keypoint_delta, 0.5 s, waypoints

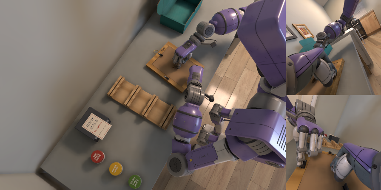R 173 957 515, -22 89 -40, -81 -39 -43, 0, tips 21 44 80, 17 49 125, 6 44 74, -10 40 66. L 253 952 465, 9 91 41, -17 42 -89, 0, tips 21 -44 80, 18 -45 124, 6 -43 74, -10 -40 66. Base. Camera 1806, -2 94 35, 100 2 0

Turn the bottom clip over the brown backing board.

R498518499508501502507502502t501500500i500495499m500500500r500500500 L473501496499499502499499502t501500500i499496501m500500500r500500500 B500500500
